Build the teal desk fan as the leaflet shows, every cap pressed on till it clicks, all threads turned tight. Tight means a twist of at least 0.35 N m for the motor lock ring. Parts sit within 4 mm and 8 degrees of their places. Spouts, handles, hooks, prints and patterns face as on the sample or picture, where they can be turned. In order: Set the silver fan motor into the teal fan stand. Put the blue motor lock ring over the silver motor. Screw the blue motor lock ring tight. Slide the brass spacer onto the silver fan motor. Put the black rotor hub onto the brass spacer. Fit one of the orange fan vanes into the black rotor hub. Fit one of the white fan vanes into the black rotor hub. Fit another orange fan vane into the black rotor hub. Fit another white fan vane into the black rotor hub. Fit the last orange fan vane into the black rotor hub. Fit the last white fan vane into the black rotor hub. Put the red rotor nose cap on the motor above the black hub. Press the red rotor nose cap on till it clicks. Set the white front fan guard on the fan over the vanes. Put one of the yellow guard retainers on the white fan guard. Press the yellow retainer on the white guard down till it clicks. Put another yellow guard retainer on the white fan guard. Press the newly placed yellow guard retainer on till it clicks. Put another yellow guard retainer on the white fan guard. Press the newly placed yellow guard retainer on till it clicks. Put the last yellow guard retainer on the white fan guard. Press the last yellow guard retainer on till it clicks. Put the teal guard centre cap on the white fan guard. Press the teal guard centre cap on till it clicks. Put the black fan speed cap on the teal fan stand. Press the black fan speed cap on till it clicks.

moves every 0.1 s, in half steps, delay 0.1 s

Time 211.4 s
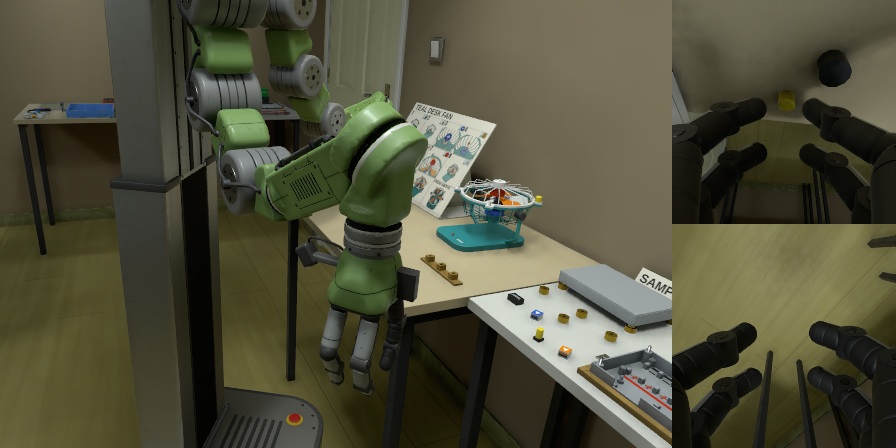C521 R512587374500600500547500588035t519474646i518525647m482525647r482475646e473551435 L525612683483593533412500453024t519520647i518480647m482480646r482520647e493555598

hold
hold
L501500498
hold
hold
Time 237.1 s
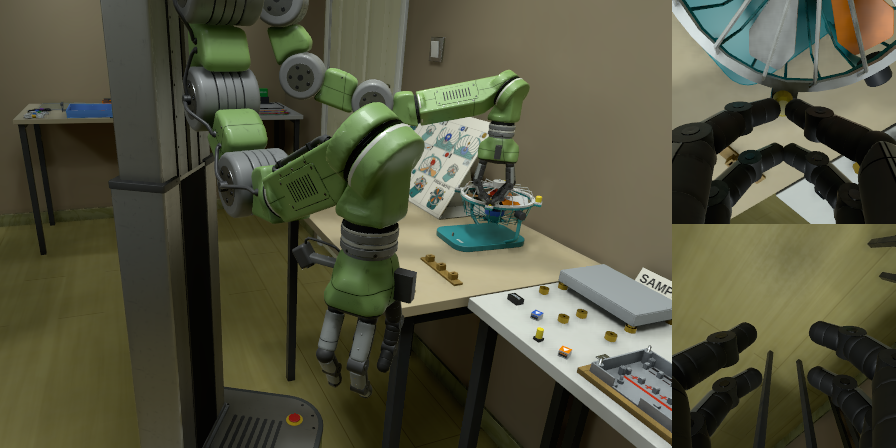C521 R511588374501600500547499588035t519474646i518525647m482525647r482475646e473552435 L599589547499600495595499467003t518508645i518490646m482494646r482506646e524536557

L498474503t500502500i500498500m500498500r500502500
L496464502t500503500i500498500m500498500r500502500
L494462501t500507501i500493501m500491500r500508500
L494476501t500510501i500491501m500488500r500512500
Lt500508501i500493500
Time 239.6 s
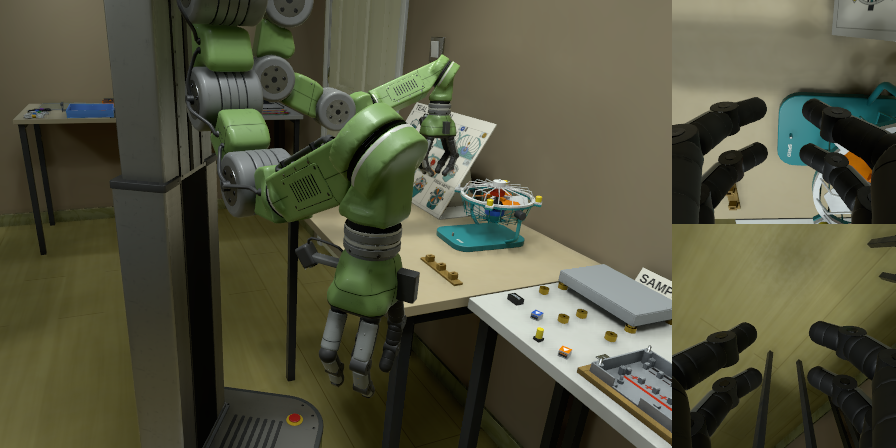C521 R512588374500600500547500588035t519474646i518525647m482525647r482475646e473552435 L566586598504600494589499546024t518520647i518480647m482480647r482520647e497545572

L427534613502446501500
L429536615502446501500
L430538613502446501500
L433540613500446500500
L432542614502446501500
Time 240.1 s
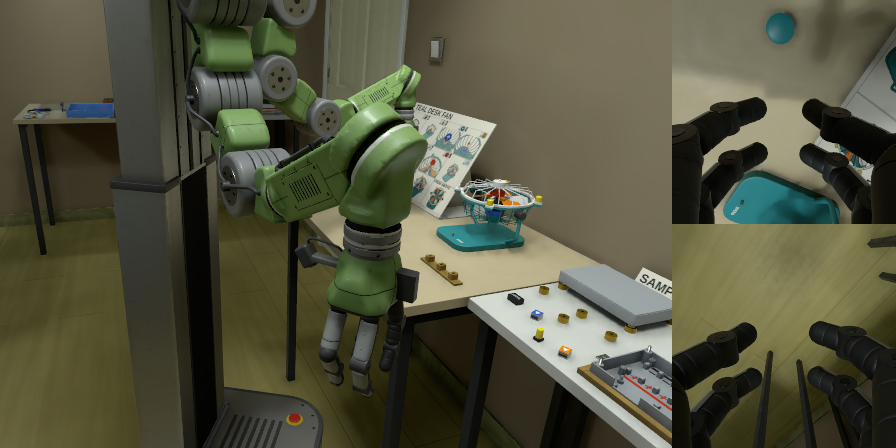C521 R512588374500600500547500588035t519474646i518525647m482525647r482475646e473552435 L550595624506600495561500579024t518520647i518480647m482480647r482520647e489551578

L433544613502444501500
L434546611502444501500
L438548606502446501500
L443548600502450501500
L456540580503460500500
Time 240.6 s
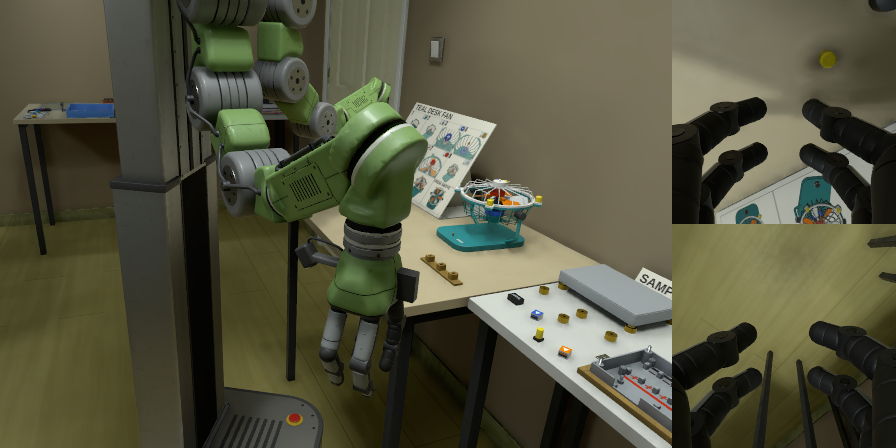C521 R512588374500600500547500588035t519474646i518525647m482525647r482475646e473552435 L534607652506600498517501599024t518520647i518480647m482480647r482520647e488553589

L469530557503470500500
L482516529503484500500
hold
hold
hold
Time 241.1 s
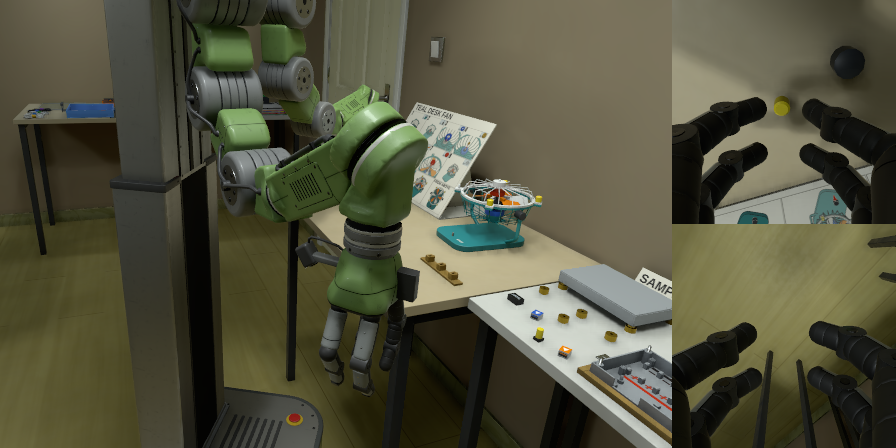C521 R512587374500600500547500588035t519474646i518525647m482525647r482475646e473552435 L529611659507600500503500600024t518520647i518480647m482480647r482520647e487554593

hold
hold
L500500500
L501500498
hold
hold
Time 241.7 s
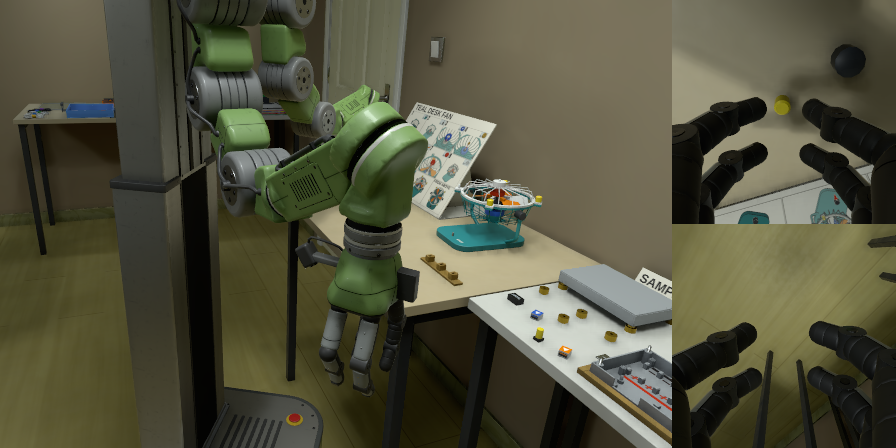C521 R512587374500600500547500588035t519474646i518525647m482525647r482475646e473552435 L530611659507600500503500600024t518520647i518480647m482480647r482520647e487554592

hold
L511520499t500497499i500504499m500504499r500496499
L527540498t500494498i500509497m500509497r500491497
L524550498t500498499i500503499m500503499r500497499
L513546500t500502501i500498501m500498501r500502501
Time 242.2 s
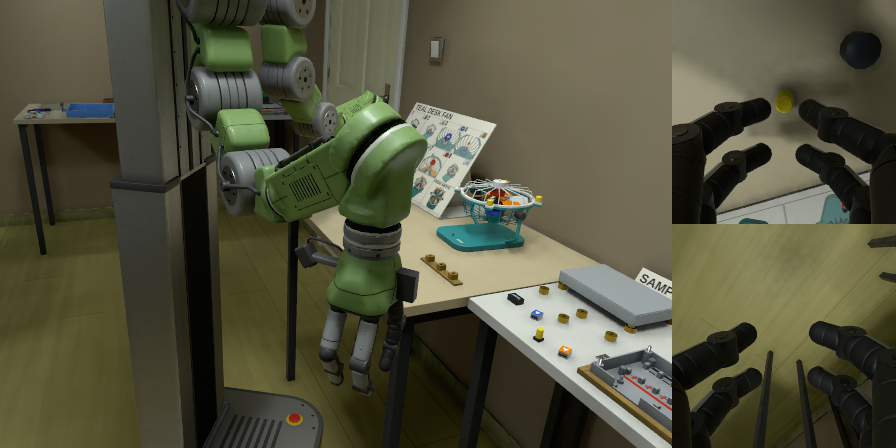C521 R512588374500600500547500588035t519474646i518525647m482525647r482475646e473552435 L534618659506600500504500600014t518516645i518486645m482486645r482514645e489554593

L503530500
Lt500502501
L498498499
hold
hold
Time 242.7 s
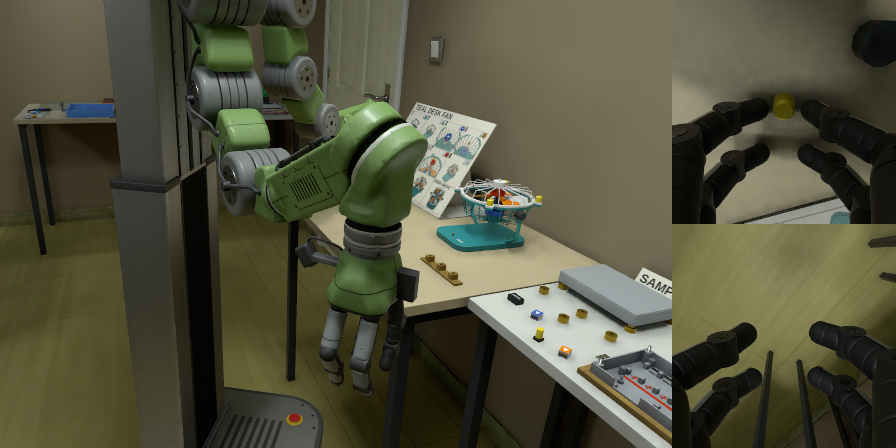C521 R511587374500600500547500588035t519474646i518525647m482525647r482475646e473552435 L535622659507600500504500600021t518519647i518481647m482482647r482519647e490555593

hold
L497500500t500495500i500505500m500505500r500495500
L497502500
Lt500495500i500505500m500505500r500495500
Lt500495500i500505500m500505500r500495500
Lt500500499i500501500m500505500r500495500
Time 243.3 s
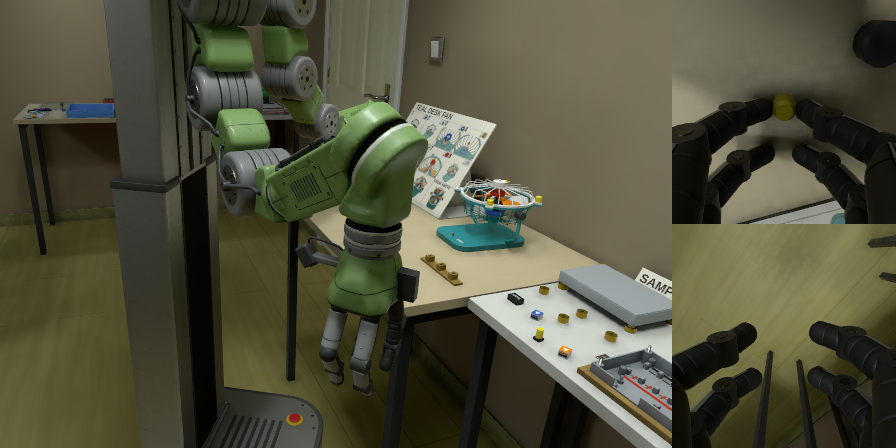C521 R512587374500600500547500588035t519474646i518525647m482525647r482475646e473552435 L534622659507600500504499600013t518514647i518485647m482487647r482513647e490555593

Lt500501500m500505500r500495500
L498494499i500500499m500505500r500495500
L498486499500498500500m500505500r500495500
L503478492500488500500t500499499i500503499m500501499r500499499
L511472483498474499500t500493497i500511496m500508496r500492496
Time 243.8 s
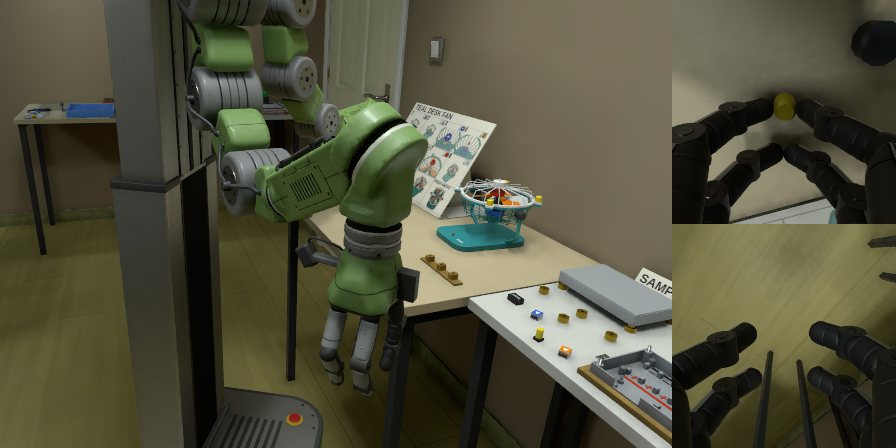C521 R512587374500600500547500588035t519474646i518525647m482525647r482475646e473552435 L535620658507600501500499600014t518515647i518485647m482493647r482507647e489555593

L526464460498454499500t500488495i500518493m500515492r500485492
L542458439500436500500t500485494i500521491m500519490r500481490
L552456424500424500500
L556456422500418500500m500517491
L556456422498416499500r500483491
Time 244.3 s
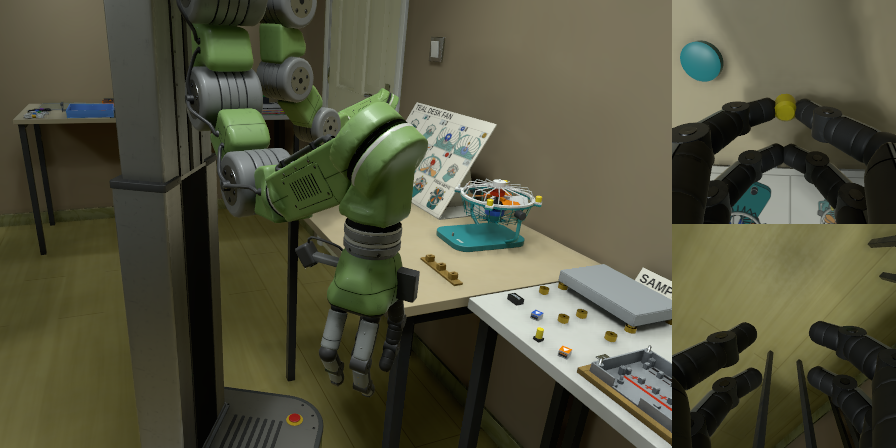C521 R512588374500600500547500588035t519474646i518525647m482525647r482475646e473552435 L546609643506600505446499584010t518513646i518488646m482495645r482505645e490557584

L556456422497416500500
L556456422497418500500
L554456423498418499500
L556456422498416499500
L556454422498416499500
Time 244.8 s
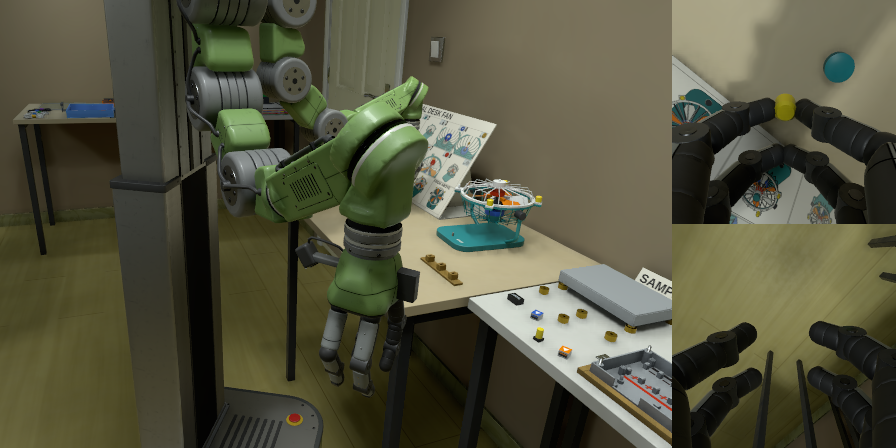C521 R512588374500600500547500588035t519474646i518525647m482525647r482475646e473552435 L560598623502600507403500525010t518513646i518488646m482495645r482506645e497556578

L556454422500416500500
L554454423500418500500
L556454422498418499500
L556454422498418499500
L553458425498418499500
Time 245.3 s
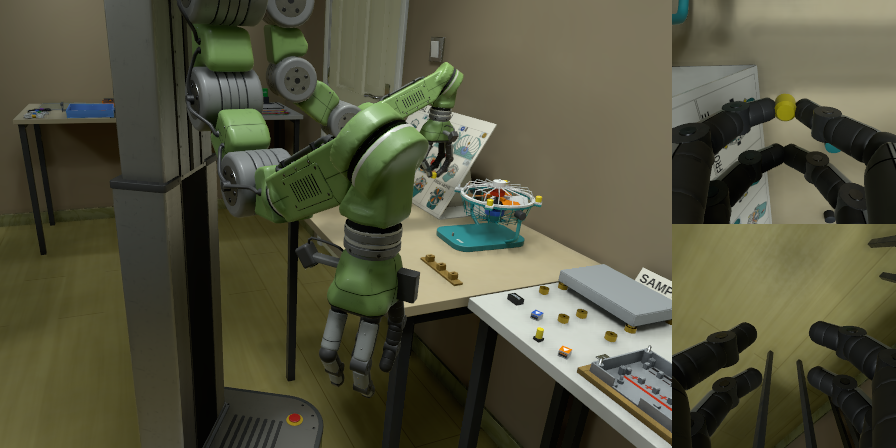C521 R512588374500600500547500588035t519474646i518525647m482525647r482475646e473552435 L575586602496600507412500453010t518513646i518488646m482495645r482506645e509550575

L549462430498424499500
L538474441498438499500
L527486458498456499500
L513496477498476499500
hold
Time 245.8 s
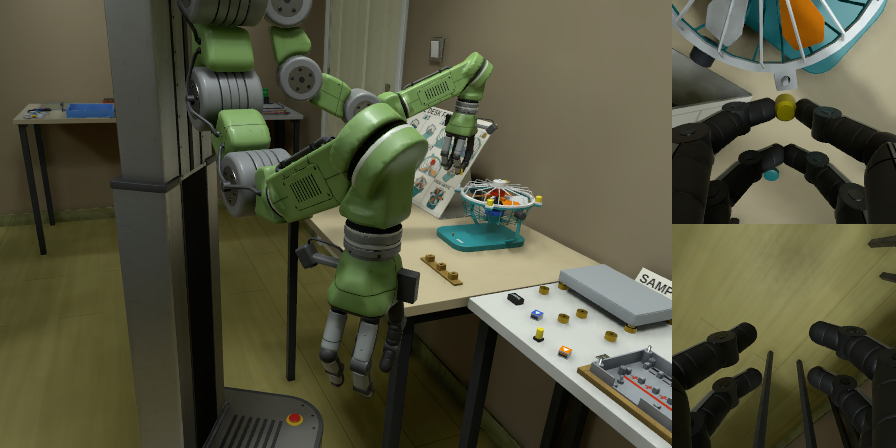C521 R512588374500600500547500588035t519474646i518525647m482525647r482475646e473552435 L585581589494600504444500417010t518513646i518488646m482495645r482506645e517543571

hold
hold
hold
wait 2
L498498503
hold
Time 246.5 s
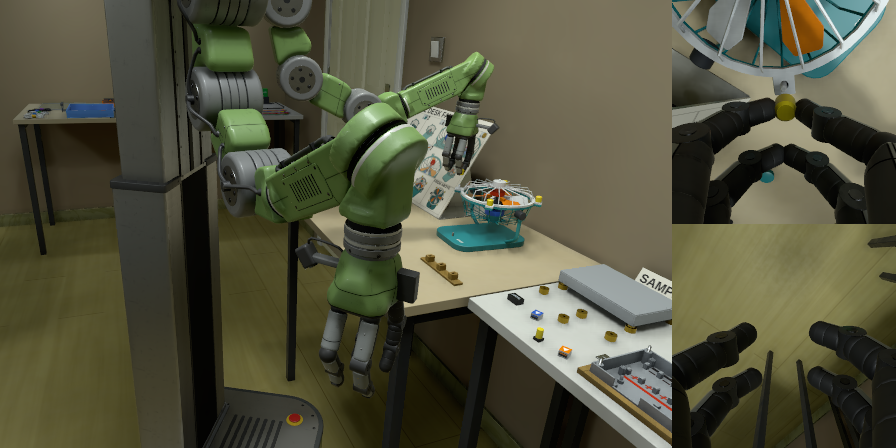C521 R512588374500600500547500588035t519474646i518525647m482525647r482475646e473552435 L585581589494600504444500417010t518513646i518488646m482495645r482506645e517543571

hold
L497500500
L497502500
L500512500
L503524500
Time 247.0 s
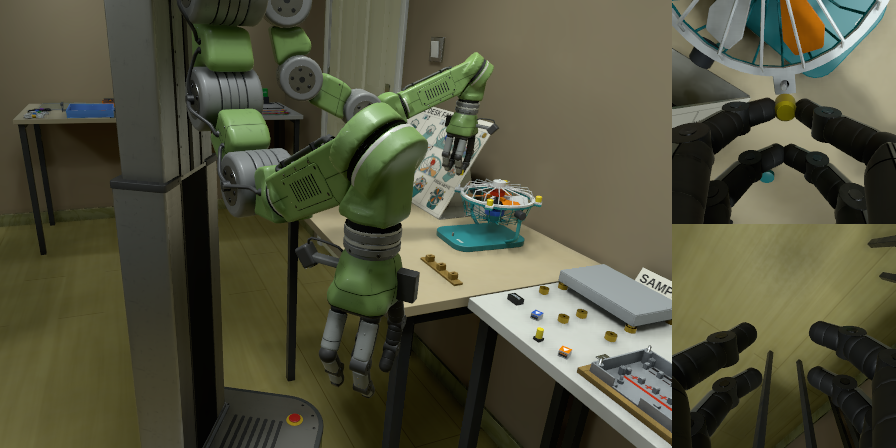C521 R511588374500600500547500588035t519474646i518525647m482525647r482475646e473552435 L585582589494600504444500417010t518513646i518488646m482495645r482506645e517544571

L503530500
L500528500
L497520500
L493512502
L495506504
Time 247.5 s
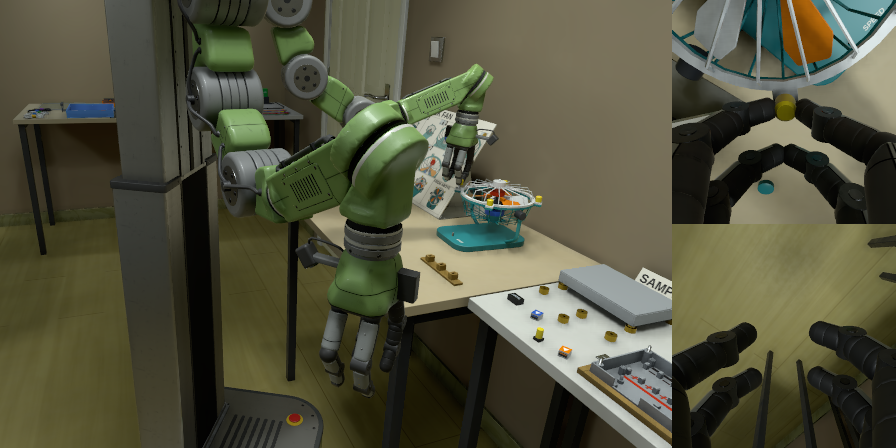C521 R512588374500600500547500588035t519474646i518525647m482525647r482475646e473552435 L585588589494600504444500417010t518513646i518488646m482495645r482506645e516548571

L496504502
L500504500
L500506500
hold
hold
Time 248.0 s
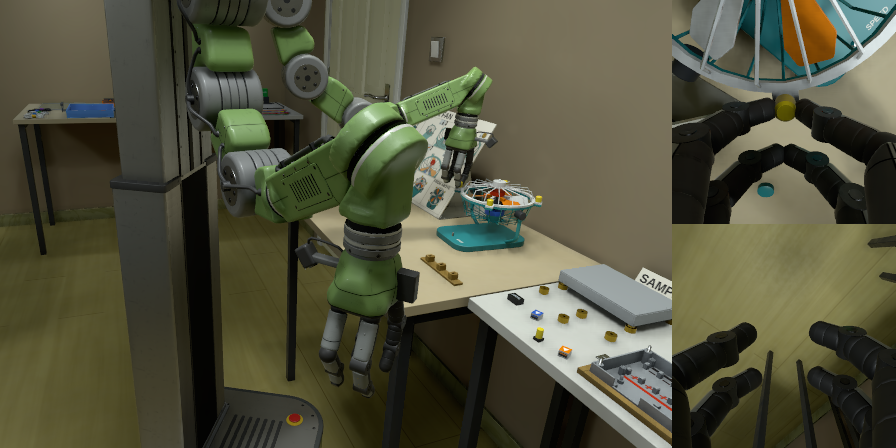C521 R512588374500600500547500588035t519474646i518525647m482525647r482475646e473552435 L585590589494600504444500417010t518513646i518488646m482495645r482506645e516549571

hold
L497500500t500493498i500511496m500509496r500491496
L497502500t500501500i500501500m500501500r500499500
Li500499500m500499500r500501500
Lt500501500i500498500m500498500r500502500
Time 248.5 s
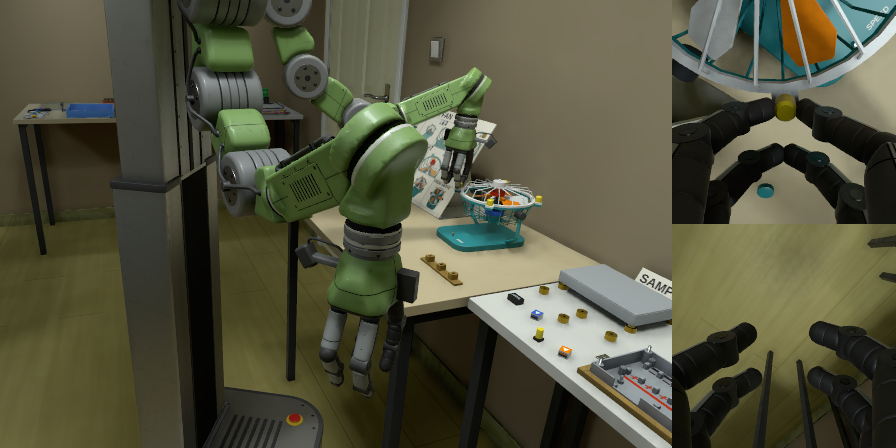C521 R512588374500600500547500588035t519474646i518525647m482525647r482475646e473552435 L585590589494600504444500417013t518515647i518486647m482493646r482507646e516549571

Lt500502499i500498499m500498499r500502499
Lt500503500i500498500m500498500r500502500
L499494502t500505500i500496500m500491500r500509500
L499490502t500503500m500491501r500509501
L500482500t500500501i500498500m500492501
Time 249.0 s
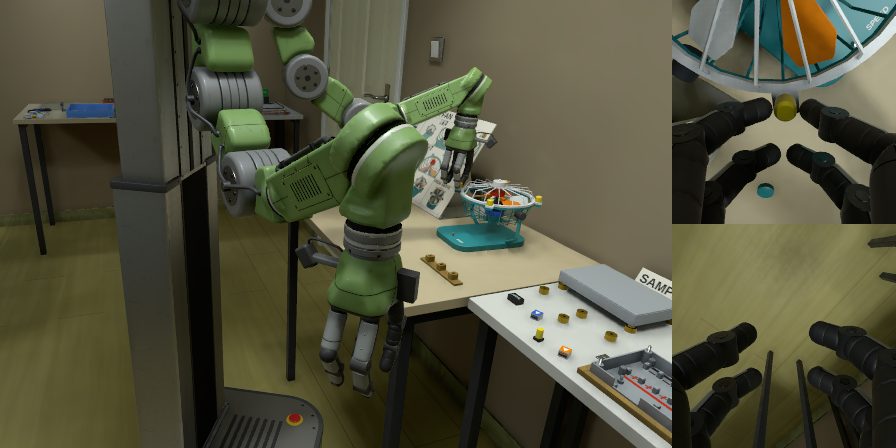C521 R512588374500600500547500588035t519474646i518525647m482525647r482475646e473552435 L585590589494600504444500417021t518519646i518482646m482487646r482514646e516549571

L498478499t500499500r500504501
L498482499
hold
Lm500499500r500501500
hold
Lt500498500i500502500m500503500r500497500
Lt500496500i500505500m500505500r500495500
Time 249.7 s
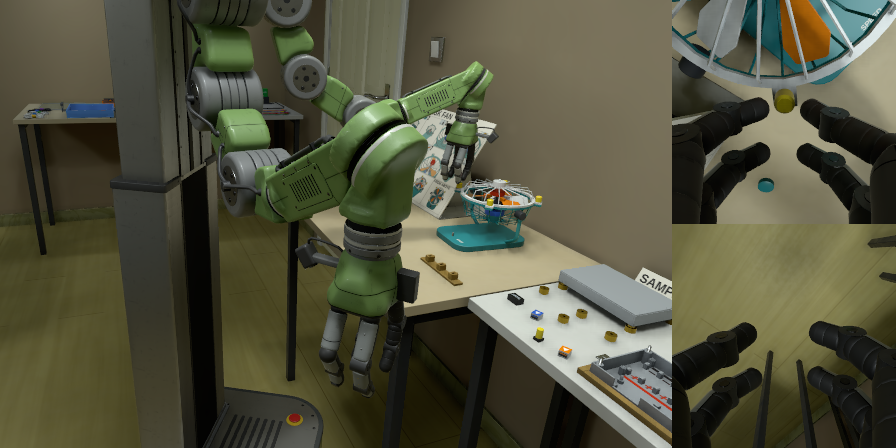C521 R512588374500600500547500588035t519474646i518525647m482525647r482475646e473552435 L585587588494600504444500417020t518518646i518482646m482483647r482518647e517547571

L498500503t500496500r500495500
Lt500496500i500505500m500505500r500495500
Lt500496500i500505500m500505500r500495500
L497502500t500496500i500505500m500505500r500495500
L497504500t500496500i500505500m500505500r500495500
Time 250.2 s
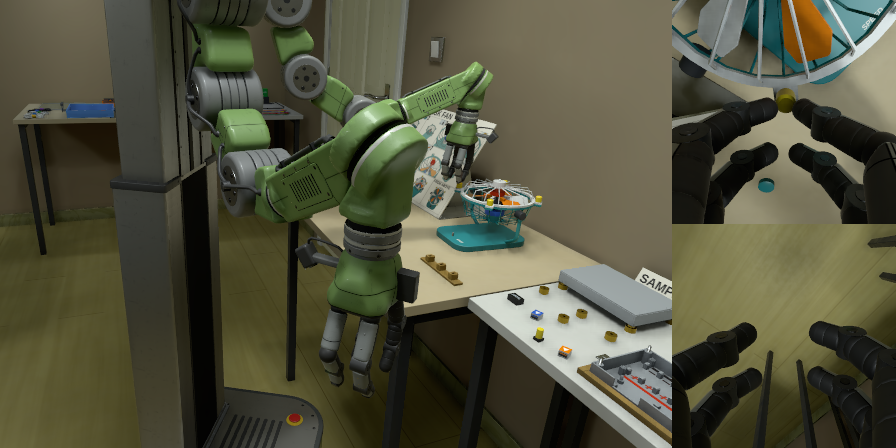C521 R512588374500600500547500588035t519474646i518525647m482525647r482475646e473552435 L585587589494600504444500417007t518512646i518489647m482490647r482510647e517547571

L497508500t500496500i500505500m500505500r500495500
L497512500t500496500i500502500m500505500r500495500
L497516500t500495498i500508496m500508496r500491496
L497522500i500509496
L497528500m500508496
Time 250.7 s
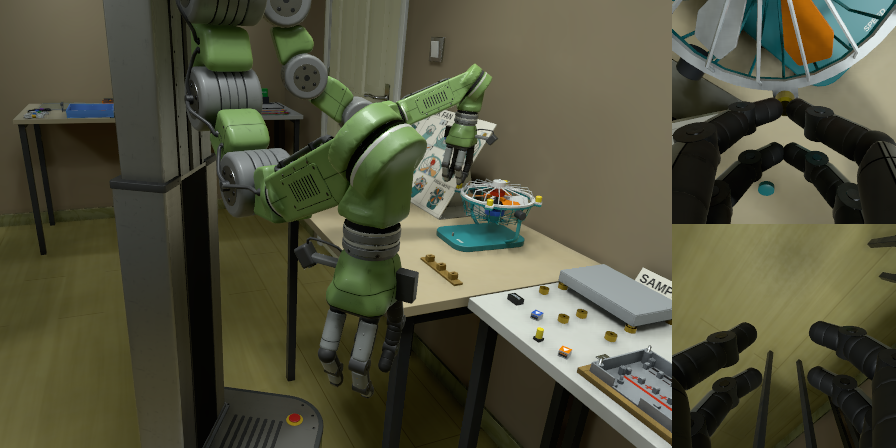C521 R511588374501600500547499588035t519474646i518525647m482525647r482475646e473552435 L585588589496600504444501417001t518509646i518491646m482494646r482506647e516549571

L497530500
L497530500
hold
hold
L496516502t500497499i500507498m500505497r500495497
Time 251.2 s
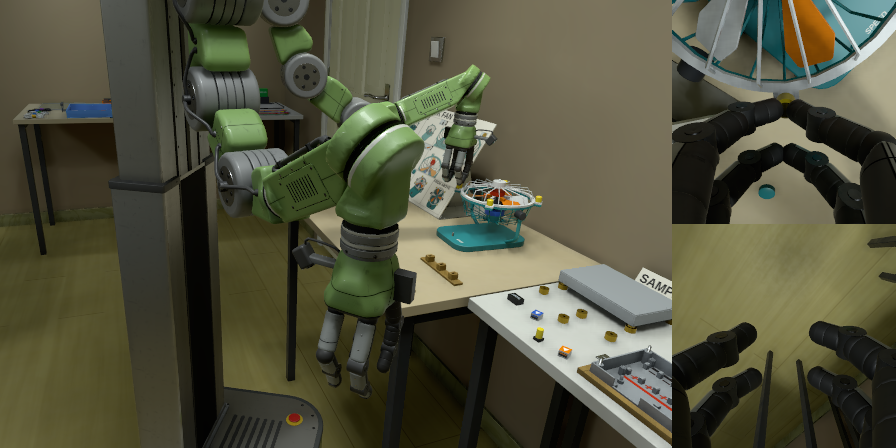C521 R511588374501600500547499588035t519474646i518525647m482525647r482475646e473552435 L585589589497600504444501417002t518509645i518491646m482494646r482506646e516549571

L496504502t500503501i500499500m500498499r500503499
L497490500t500509501i500492500m500489500r500511500
L496476499t500511501i500489501m500487501r500513501
L496464499t500510501i500488501r500511501
L494462501t500504501i500494501
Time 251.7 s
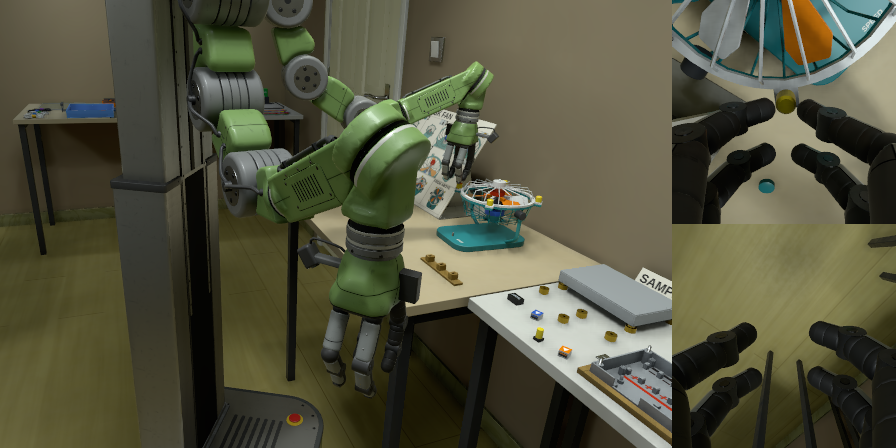C521 R512588374500600500547500588035t519474646i518525647m482525647r482475646e473552435 L585585589494600504444500417021t518519646i518482646m482483647r482517647e517546571

L496476502t500501500m500497500
hold
hold
L500500500
L496498502t500502500i500498500m500497500r500503500
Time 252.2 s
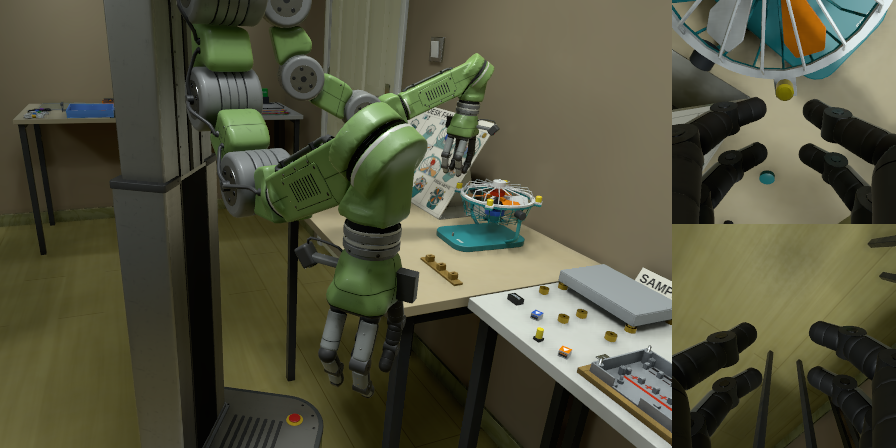C521 R512588374500600500547500588035t519474646i518525647m482525647r482475646e473552435 L585582589494600504444500417024t518520646i518480647m482480647r482520647e517544571

L483496512500502500500
L466500527498504499500m500498500
L446518547498508499500e455516513
L428540563498512496500e441530515
L419556572498512496500e430540512
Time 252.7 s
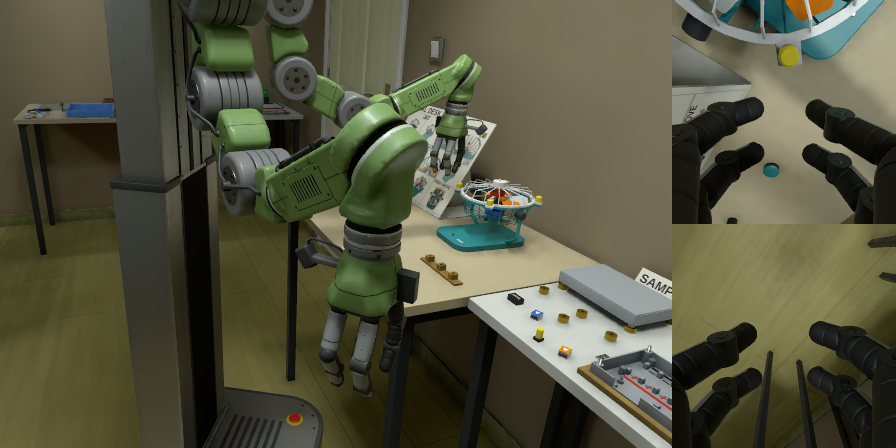C521 R511588374500600500547499588035t519474646i518525647m482525647r482475646e473552435 L573587599497600503439500421028t518522646i518478647m482478647r482522647e508547573

L415562573497512498500
L415564573498514499500
L416564572498514499500
L418564570498512499500
L423562567497512498500
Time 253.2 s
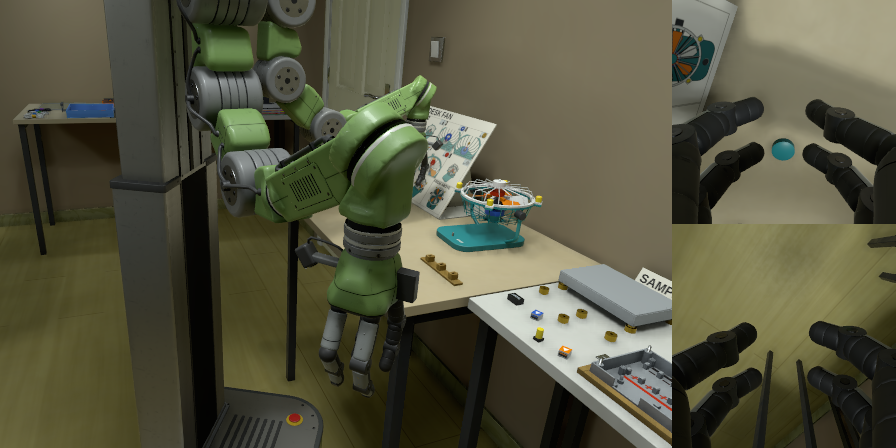C521 R512588374500600500547500588035t519474646i518525647m482525647r482475646e473552435 L554602616498600501431499428028t518522646i518478647m482478647r482522647e492557575

L437550555500510497500
L454536540501508498500
L473520522
hold
L497500500500500500500
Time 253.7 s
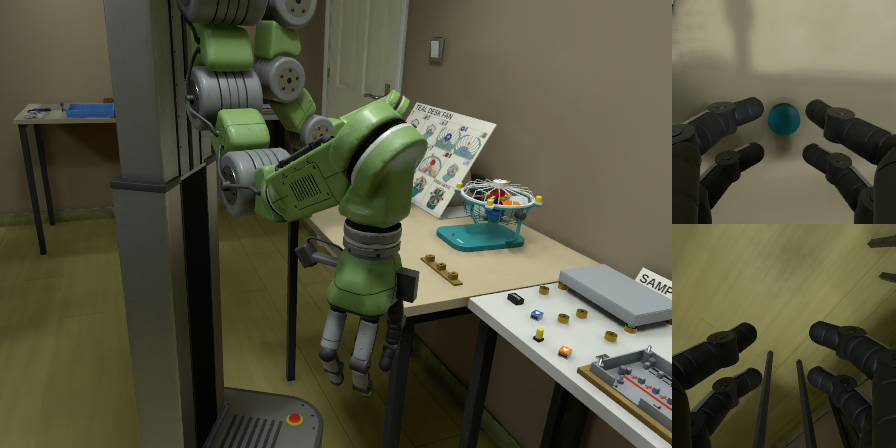C521 R511588374500600500547500588035t519474646i518525647m482525647r482475646e473552435 L544611625500600500427500432028t518522646i518478647m482478647r482522647e486560575

L500498500
hold
hold
hold
L490524510t500499500i500503499m500503499r500497499
L482550517t500494498i500510497m500510497r500490497
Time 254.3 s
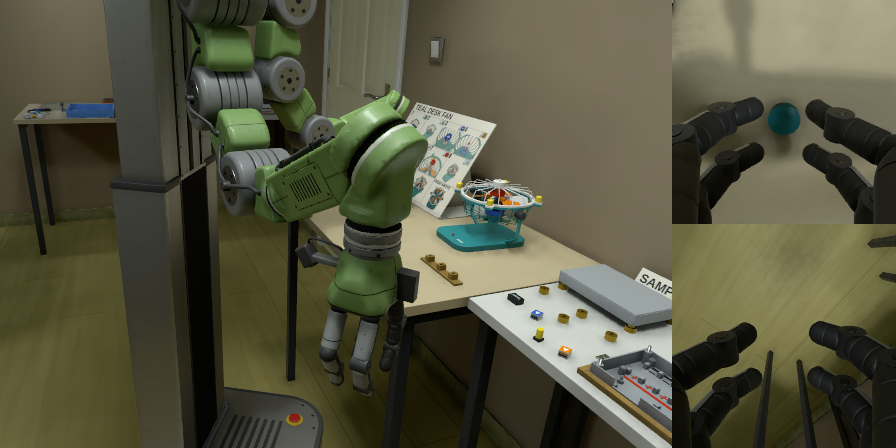C521 R512588374500600500547500588035t519474646i518525647m482525647r482475646e473552435 L543614626500600500427500432027t518522646i518479646m482479646r482521646e486560575

L483560515t500498499i500504499m500503499r500497499
L491550508t500493498i500510497m500509497r500491497
L495530504t500502502i500495502m500496502r500504502
L496512499
Lt500504501i500493502
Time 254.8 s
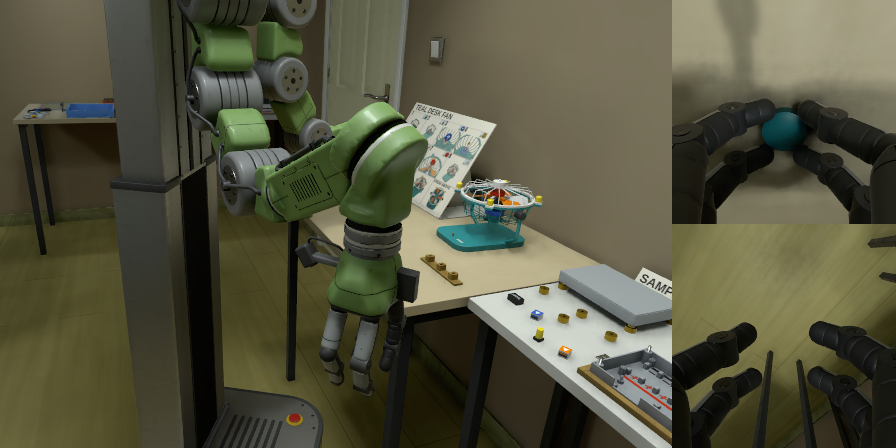C521 R512588374500600500547500588035t519474646i518525647m482525647r482475646e473552435 L541623627500600500427500432022t518519647i518481646m482481646r482519646e485562575

hold
hold
hold
L499502502t500496500i500505500m500505500r500495500
hold
Li500505500m500505500r500495500
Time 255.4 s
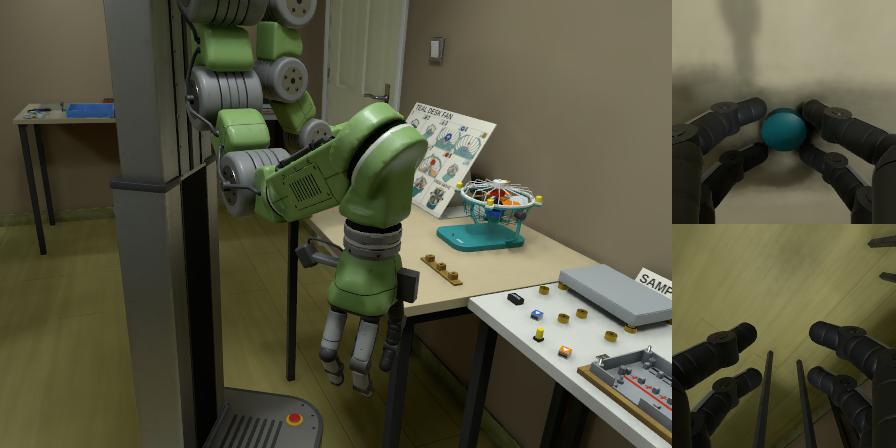C521 R512588374500600500547500588035t519474646i518525647m482525647r482475646e473552435 L541623627500600500427500432019t518518646i518482647m482483647r482518647e485562575

Lt500496500i500505500m500505500r500495500
Lt500496500i500505500m500504500r500495500
Lt500496500
Lt500499500i500503499m500504499r500496499
Lt500496498i500508496m500509496r500492496
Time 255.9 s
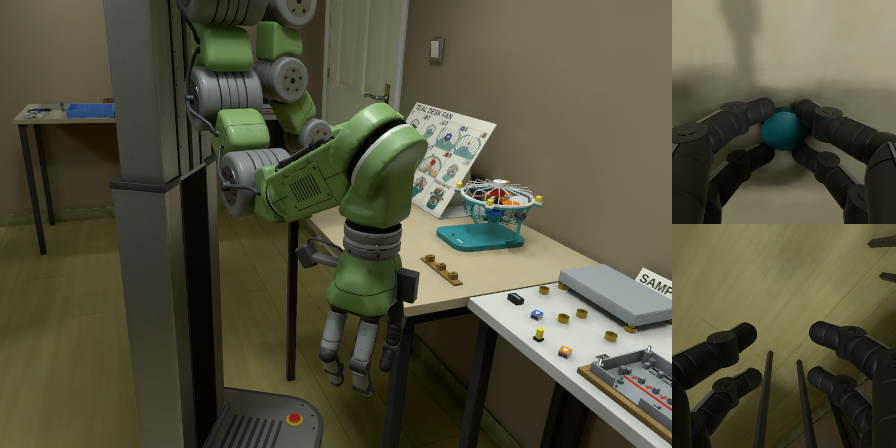C521 R511588374500600500547500588035t519474646i518525647m482525647r482475646e473552435 L541622627500600500427500432013t518514647i518486647m482486647r482514647e485562575

Li500509496m500510496r500491496
Li500508497r500492497
L499496502t500496498m500507497
L500488500i500506498
L506472495500502500500i500507497
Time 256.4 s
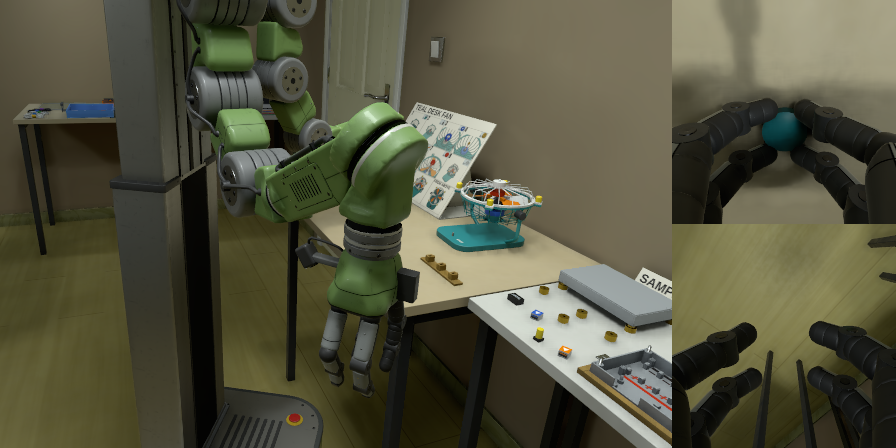C521 R512588374500600500547500588035t519474646i518525647m482525647r482475646e473552435 L541622627500600500427500432010t518514646i518488646m482488646r482513646e485562575

L519456489500506500500
L541436473500510500500
L563422461500514500500
L576420450500516500500
L580424446498518499500
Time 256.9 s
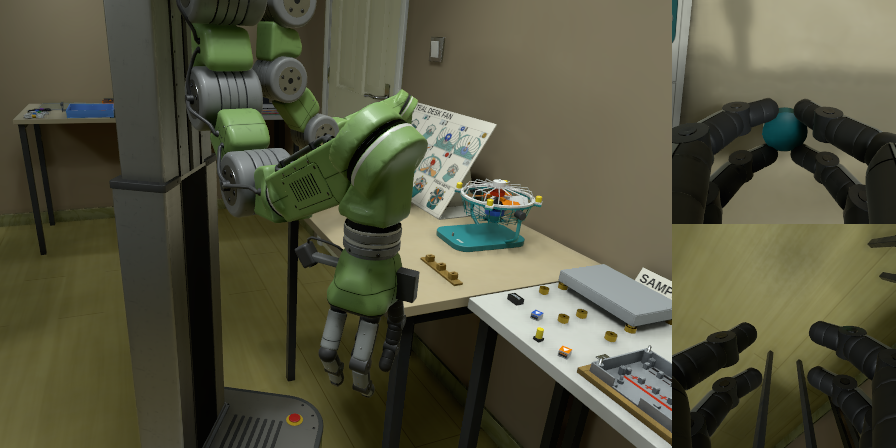C521 R512588374500600500547500588035t519474646i518525647m482525647r482475646e473552435 L556604618500600501420500440010t518514646i518488646m482488646r482513646e491558576

L583428442498518499500
L584430441500518500500
L586434438500518500500
L586436438498518499500
L587440436498518499500
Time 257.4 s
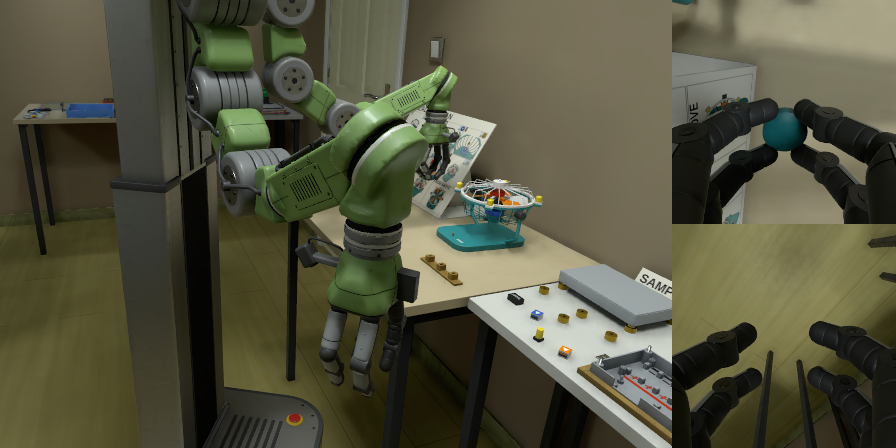C521 R512588374500600500547500588035t519474646i518525647m482525647r482475646e473552435 L576588604500600501412500453010t518514646i518488646m482488646r482513646e508548576

L589444435498518499500
L590448433498520499500
L589452430498520499500
L588460429498520499500
L584470434498518499500
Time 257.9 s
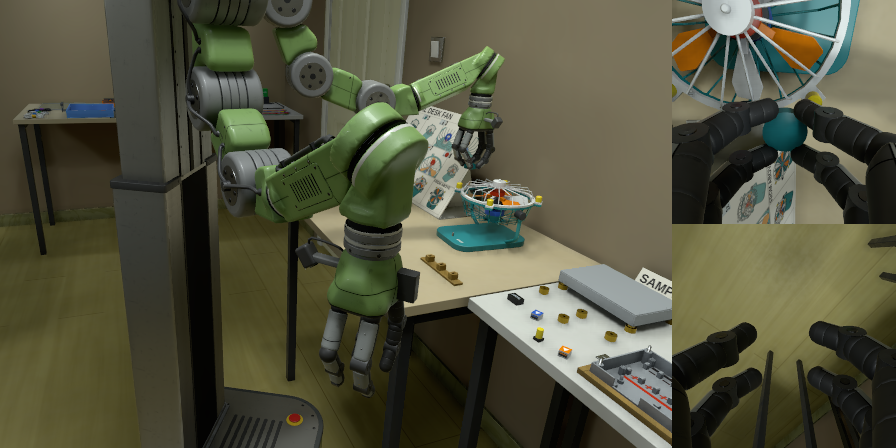C521 R512588374500600500547500588035t519474646i518525647m482525647r482475646e473552435 L600576586499600500405499469010t518514646i518488646m482488646r482513646e528535572

L566490447500516497500
L545506464500512497500
L521512483
L505504496
hold
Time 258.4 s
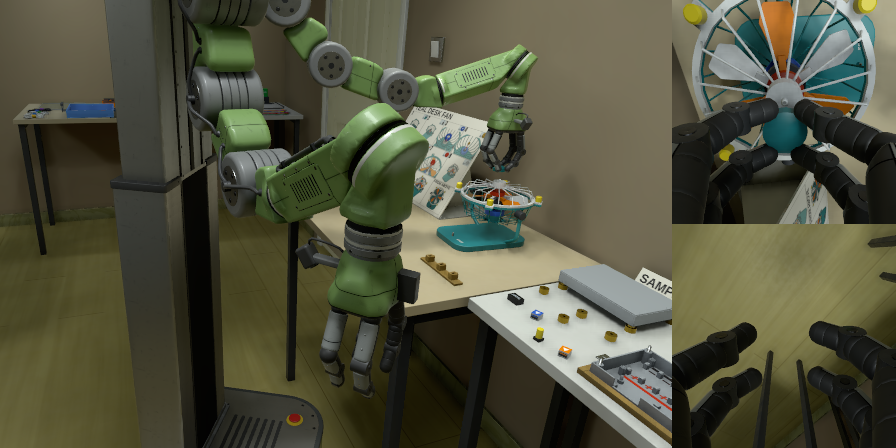C521 R512588374500600500547500588035t519474646i518525647m482525647r482475646e473552435 L611576577499600500403499477010t518514646i518488646m482488646r482513646e536530569

hold
L501506493500500503500
L503514482501500506500
L503520482499500504500
L502522491499500504500
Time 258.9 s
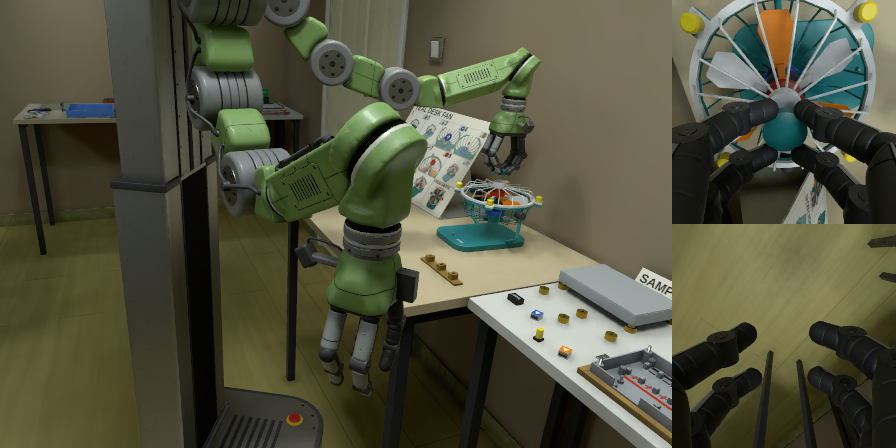C521 R512588374500600500547500588035t519474646i518525647m482525647r482475646e473552435 L612578575497600500403497477010t518514646i518488646m482488646r482513646e538529568

L498518499
L496510505
L495506506
L496504502
hold
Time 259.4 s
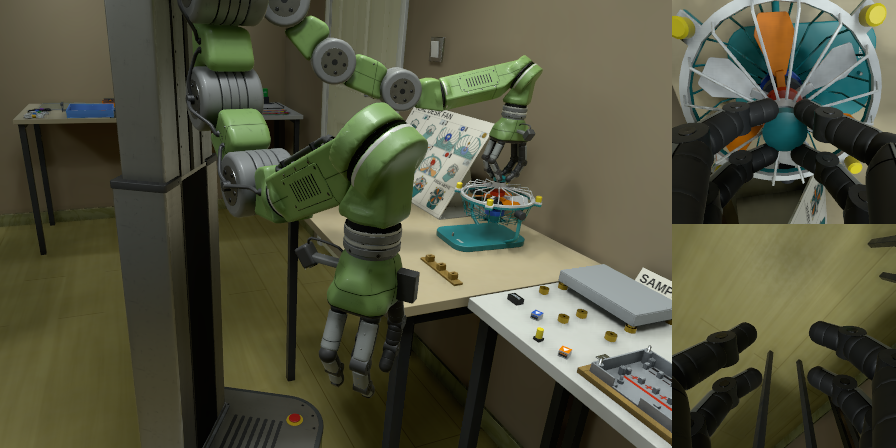C521 R511588374500600500547500588035t519474646i518525647m482525647r482475646e473552435 L612582575496600500403496477010t518514646i518488646m482488646r482513646e538529568

hold
hold
L497500500t500498499i500503499m500503499r500496498
Lt500499500i500501500m500501500r500499500
Lt500501500i500499500m500499500r500501500
Lt500502500i500498500m500499500r500502500
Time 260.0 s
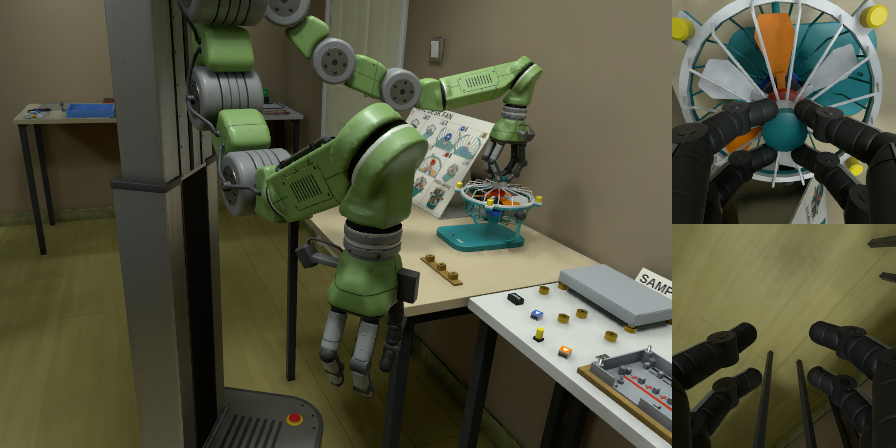C521 R512588374500600500547500588035t519474646i518525647m482525647r482475646e473552435 L612582575496600500403496477011t519515646i518487646m482487646r482514647e538529568

Lt500503500i500498500m500498500r500502500
Lt500503500i500497500m500497500r500503500
L499496502t500503500i500496500m500496500r500503500
L499492502t500501500r500503500
L496488502499500494500i500497500m500497500r500503500
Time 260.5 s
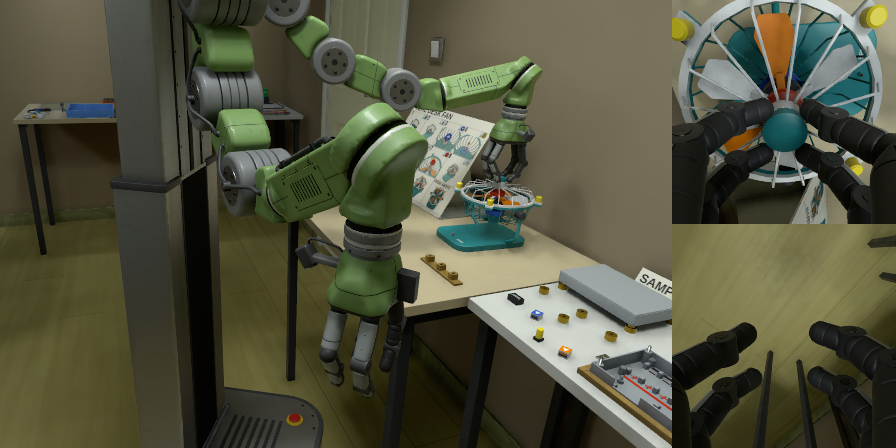C521 R512588374500600500547500588035t519474646i518525647m482525647r482475646e473552435 L612582575496600500403496477019t519519646i518484646m482484646r482518647e538529568

L494486501500500490500t500501500
L494490501i500498501m500498501
Lt500501501
hold
hold
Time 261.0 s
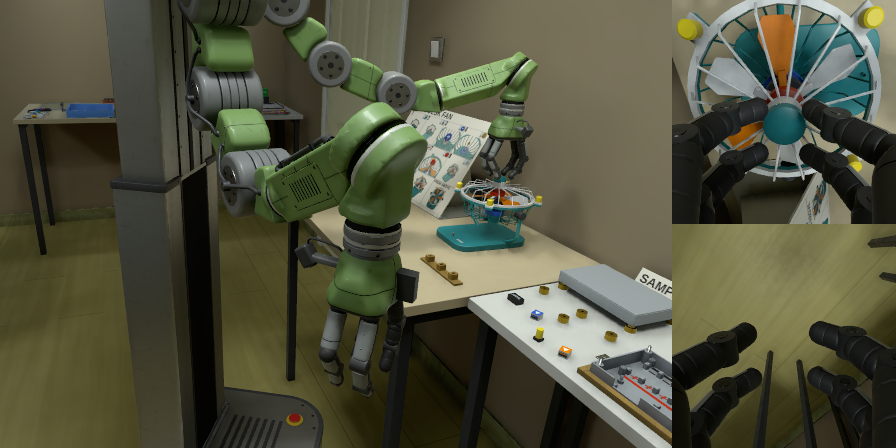C521 R511588374500600500547500588035t519474646i518525647m482525647r482475646e473552435 L612580575500600500403500477023t519520646i518480647m482480647r482520647e536531568

L497500500t500497500i500503500m500504500r500497500
L497502500t500494500i500505500m500506500r500495500
Li500506500r500495500
Lt500495500i500506500m500506500r500495500
Lt500495500i500506500m500505500r500495500
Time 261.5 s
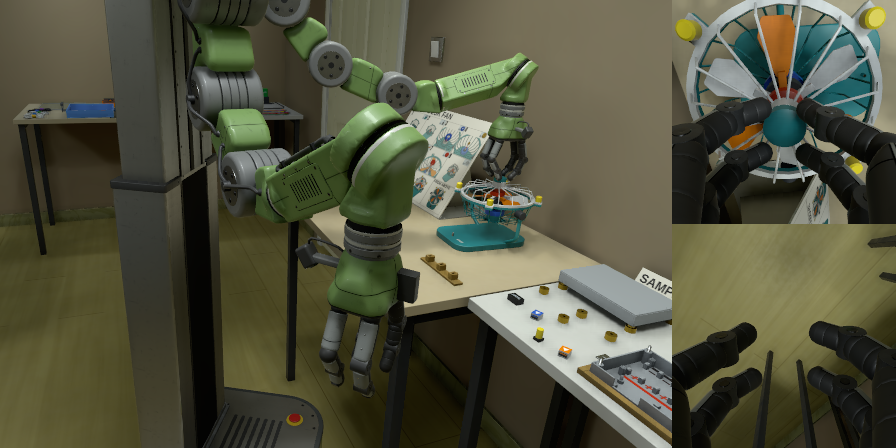C521 R512588374500600500547500588035t519474646i518525647m482525647r482475646e473552435 L612580574500600500403500477013t519514647i518485647m482485647r482516647e536532567

L497502500t500499499i500502499m500502499r500499499
L497508500t500492497i500511496m500511496r500489496
L497514500t500489495i500515493m500516493r500485493
L497518500t500488495i500517492m500518492r500482492
L496526502t500484492i500524487m500525487r500474487
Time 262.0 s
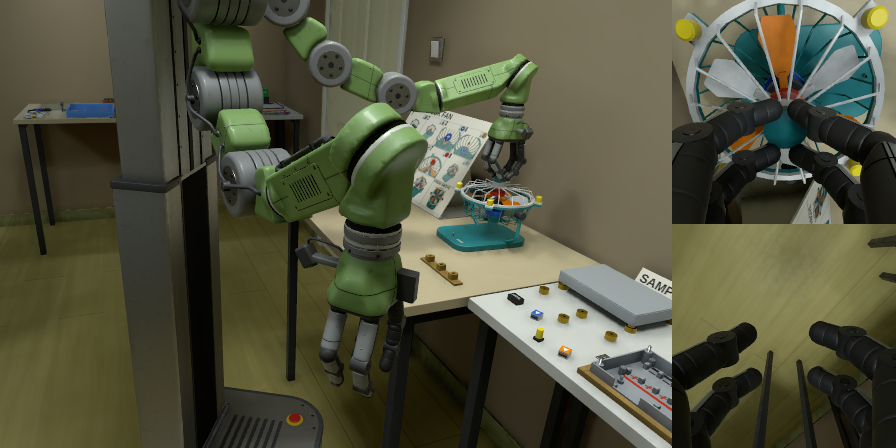C521 R511588374500600500547500588035t519474646i518525647m482525647r482475646e473552435 L612581575501600500403501477000t519508645i518491645m482492646r482512646e536532567

L496534502t500486493i500523488m500523488r500475488
L496540502t499487494i500521489m500521489r500476489
Lt499489495i500520490m500520490r500478490
L494540501i500519491m500519491r500479491
Lt499491495i500518491m500518491r500480491
